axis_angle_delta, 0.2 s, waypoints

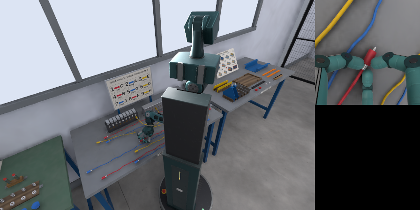R 6 396 8, -34 44 -83, 45 85 27, 14, tips 0 -15 137, 13 8 137, -13 7 137. Base. Camera -661 -160 1030, 69 39 -62, 43 -90 -8

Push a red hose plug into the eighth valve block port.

position: 0.0 0.2 -0.4; rotation: 0.73 -0.53 -0.43 0.6; gripper: 1.1; thumb: 0.0 -0.1 0.0; index: 0.0 0.0 -0.1; middle: 0.4 -0.3 0.0
base: 0.0 0.0 0.0
